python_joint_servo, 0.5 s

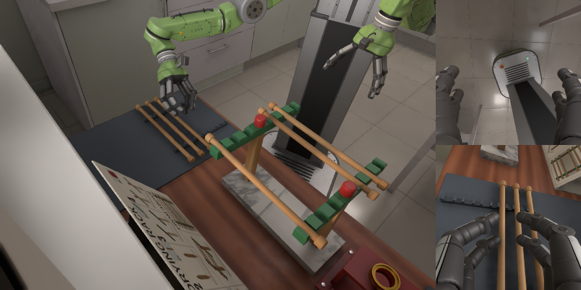R joints 39 -2 51 36 87 -111 6, 539 -318 77, 44 65 -62, 90 -31 31, 21, tips 18 -19 147, 18 19 147, -18 19 147, -18 -19 147. L joints -19 -66 86 102 117 158 -154, 301 95 213, 6 -12 -99, -30 -95 10, 126, tips 18 74 147, 18 -74 147, -18 -74 147, -18 74 147. Torso joints 737. Base. Camera 1111 96 652, -62 -31 -72, -50 87 5
right.servo_j([0.683, -0.033, 0.898, 0.630, 1.521, -1.933, 0.106])
right.gripper.move(0.021)
right.move_thumb(0.018, -0.019, 0.147)
right.move_index(0.018, 0.019, 0.147)
right.move_middle(-0.018, 0.019, 0.147)
right.move_ring(-0.018, -0.019, 0.147)
left.servo_j([-0.335, -1.147, 1.499, 1.787, 2.047, 2.760, -2.691])
left.gripper.move(0.126)
left.move_thumb(0.018, 0.074, 0.147)
left.move_index(0.018, -0.074, 0.147)
left.move_middle(-0.018, -0.074, 0.147)
left.move_ring(-0.018, 0.074, 0.147)
torso.move(0.737)
base.move(0.000, 0.000, 0.000)

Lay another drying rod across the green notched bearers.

right.servo_j([0.679, -0.021, 0.870, 0.624, 1.509, -1.909, 0.079])
right.move_thumb(0.018, -0.018, 0.147)
right.move_index(0.018, 0.018, 0.147)
right.move_middle(-0.018, 0.018, 0.146)
